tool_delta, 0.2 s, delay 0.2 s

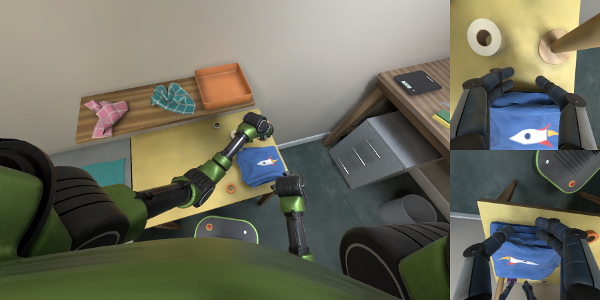R 258 790 219, -9 99 14, -87 -1 -49, 35, tips 0 -27 145, 12 25 146, -12 25 146. L 170 790 477, -10 97 23, 99 7 10, 35, tips 0 26 145, 12 -25 147, -12 -25 147. Base. Camera 876, 0 89 46, 100 0 0

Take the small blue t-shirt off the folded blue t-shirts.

R490454481487502515504t500497500i500503500m500502500 L484549472507492502504t500503500i500497500m500498500
